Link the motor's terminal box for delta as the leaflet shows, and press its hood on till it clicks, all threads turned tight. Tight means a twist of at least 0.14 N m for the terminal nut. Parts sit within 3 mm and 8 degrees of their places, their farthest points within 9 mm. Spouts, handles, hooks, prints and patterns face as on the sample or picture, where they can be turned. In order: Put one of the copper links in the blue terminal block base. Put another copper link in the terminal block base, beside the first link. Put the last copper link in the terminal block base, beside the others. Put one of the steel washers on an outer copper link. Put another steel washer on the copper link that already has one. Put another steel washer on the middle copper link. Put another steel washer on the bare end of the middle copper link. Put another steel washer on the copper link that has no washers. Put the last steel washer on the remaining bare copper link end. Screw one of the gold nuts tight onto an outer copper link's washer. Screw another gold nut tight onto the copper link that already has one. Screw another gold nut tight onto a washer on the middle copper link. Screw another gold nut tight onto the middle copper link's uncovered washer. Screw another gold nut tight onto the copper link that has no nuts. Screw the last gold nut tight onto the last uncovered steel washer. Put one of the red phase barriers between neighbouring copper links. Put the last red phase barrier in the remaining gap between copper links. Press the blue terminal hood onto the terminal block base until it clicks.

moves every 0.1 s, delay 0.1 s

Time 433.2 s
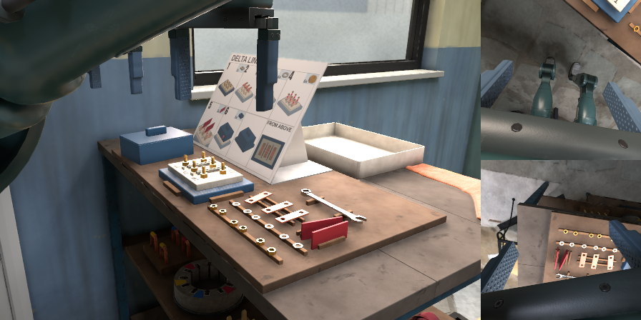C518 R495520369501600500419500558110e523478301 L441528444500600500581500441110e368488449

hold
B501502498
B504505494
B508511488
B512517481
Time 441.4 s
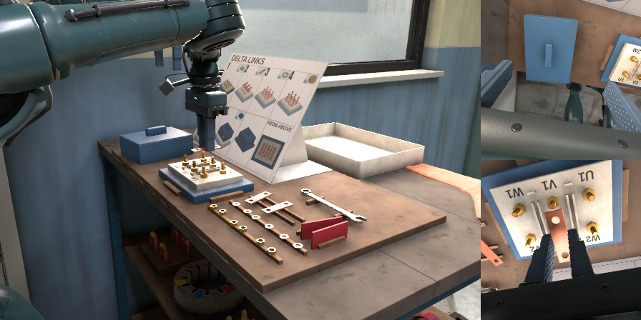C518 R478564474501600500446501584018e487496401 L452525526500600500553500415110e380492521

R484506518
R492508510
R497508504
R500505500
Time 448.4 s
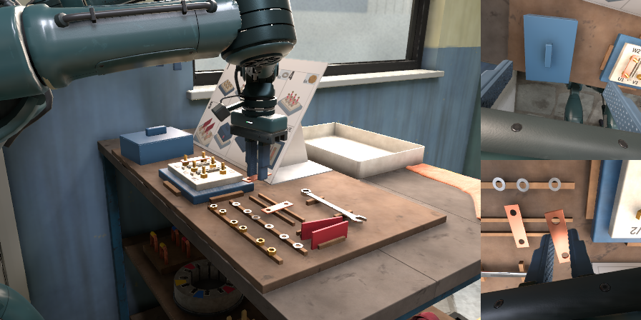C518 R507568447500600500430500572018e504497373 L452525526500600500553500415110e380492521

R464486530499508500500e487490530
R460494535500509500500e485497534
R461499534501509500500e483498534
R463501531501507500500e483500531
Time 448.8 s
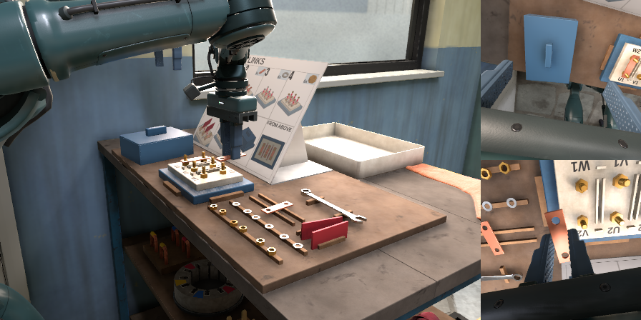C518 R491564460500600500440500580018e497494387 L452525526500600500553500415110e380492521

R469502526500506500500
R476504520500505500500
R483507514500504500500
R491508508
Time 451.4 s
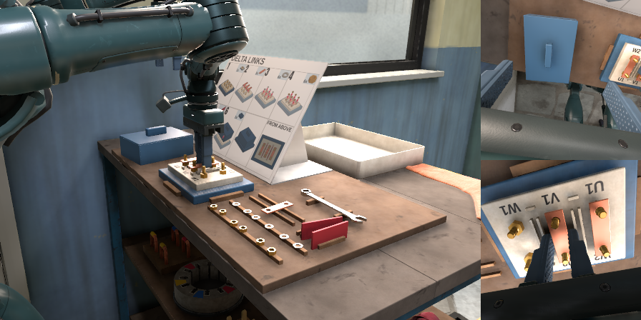C518 R479573469500600500448500585021e491499397 L452525526500600500553500415110e380492521

hold
hold
R500498500
R500494500
R501488499500500500505
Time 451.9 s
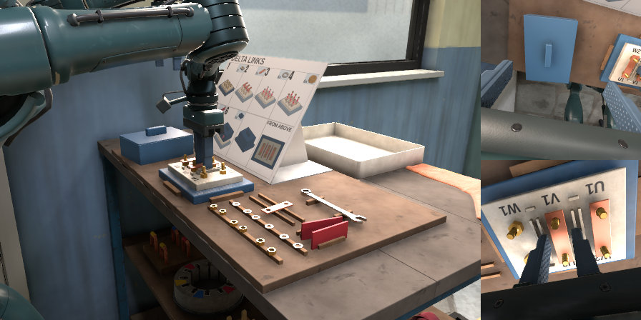C518 R479573469500600500448500585026e491499397 L452525526500600500553500415110e380492521

R504482496500499500500
R510480491
R520486481500499500500
R528494472500498500500
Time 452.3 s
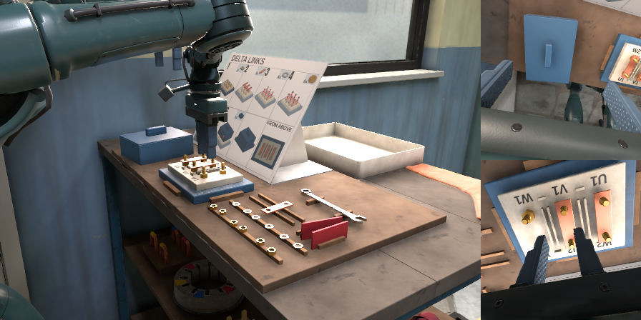C518 R483566465500600500447500585031e494495392 L452525526500600500553500415110e380492521

R535499465500497500500
R538503462e518497463
R539504461499498500500e515497464
R538504462499497500500
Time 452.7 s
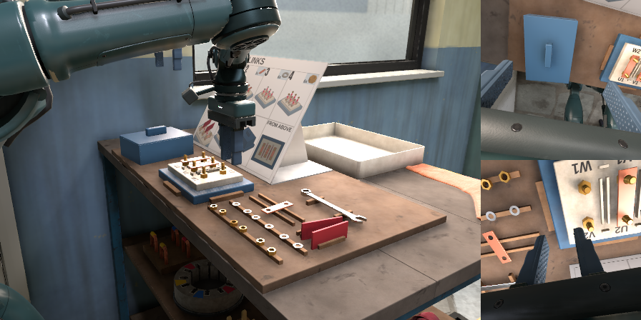C518 R497566452500600500444500583031e500494381 L452525526500600500553500415110e380492521

R537504463500497500500
R536507464500498500500
R530511470499498500500
R523515476499498500500
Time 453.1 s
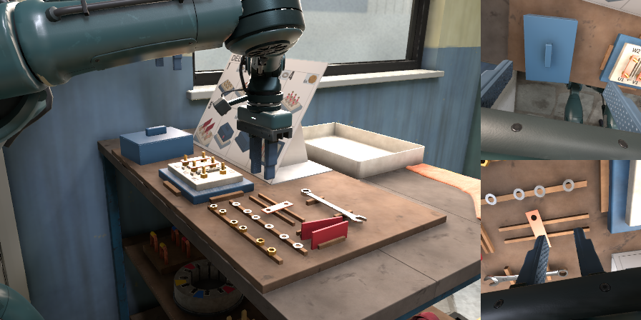C518 R514569436500600500441500580031e506496363 L452525526500600500553500415110e380492521

R513519487
R505520495500499500500
R501516499
R500510500
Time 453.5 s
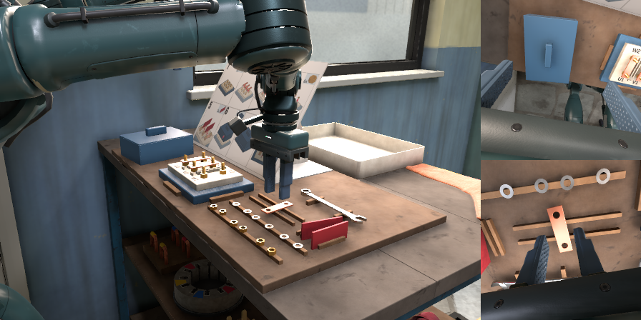C518 R518577432500600500439500579031e507500361 L452525526500600500553500415110e380492521

hold
hold
hold
R501503501
R501506501500499500500
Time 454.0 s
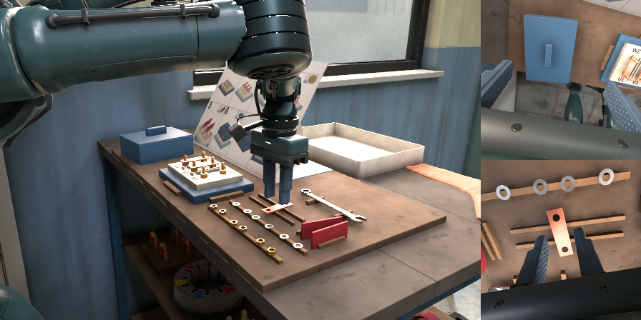C518 R518578432500600500439500579031e507501361 L452525526500600500553500415110e380492521

R501509500
R501508500
R501507500
R500505500
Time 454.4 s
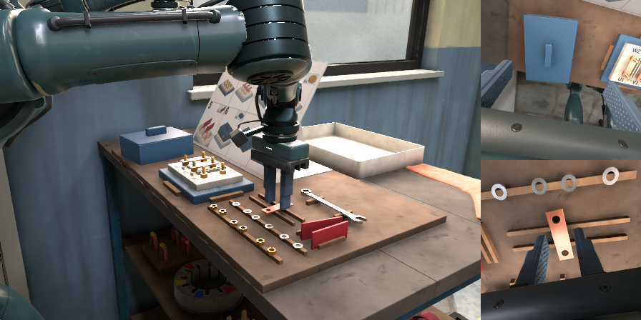C518 R518581432500600500439500579031e507503362 L452525526500600500553500415110e380492521

R500503500
hold
R500500500500500500483
hold
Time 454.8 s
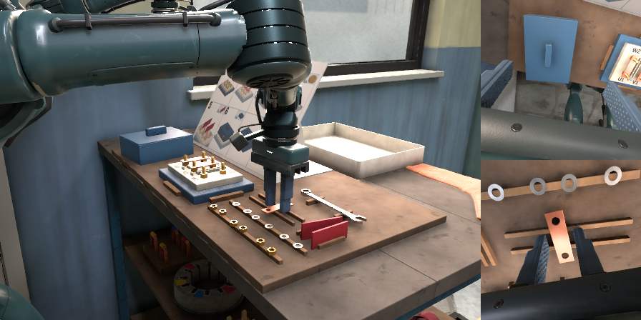C518 R518582432500600500439500579031e507503362 L452525526500600500553500415110e380492521

hold
hold
hold
R500496500
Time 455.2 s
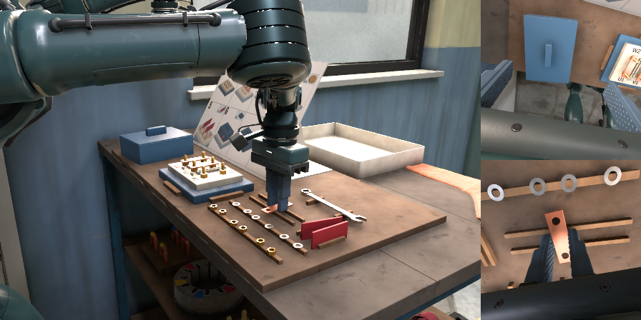C518 R518582432500600500439500579019e507503362 L452525526500600500553500415110e380492521

R500490500500500500495
R500479501e499486498
R499471502500501500500
R492466507500502500500
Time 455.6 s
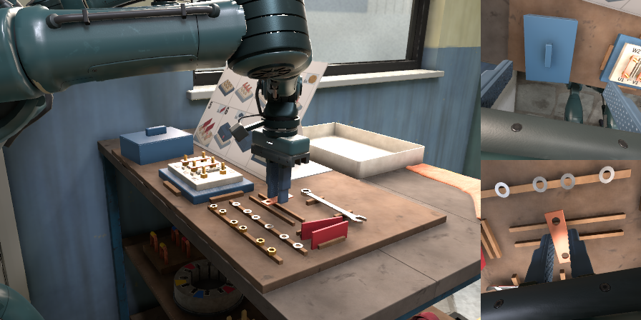C518 R518574433500600500439500579018e507498362 L452525526500600500553500415110e380492521

R483467514500503500500
R471477524500503500500
R462488532500503500500
R458496537500503500500
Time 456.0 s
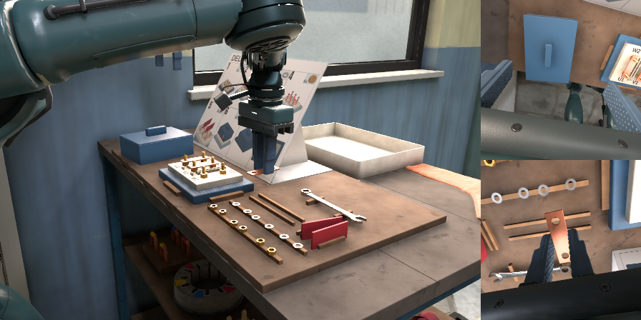C518 R507564442500600500442500582018e505493368 L452525526500600500553500415110e380492521

R458499536500503500500e488497536
R461501533e487498534
R467501528500502500500e487499529
R474504522e489502523
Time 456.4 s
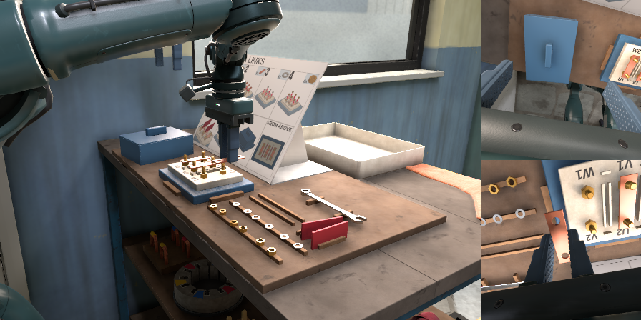C518 R490564455500600499445501584018e499493383 L452525526500600500553500415110e380492521

R481506515501501500500
R490508508501501500500
R497508502
R501505500
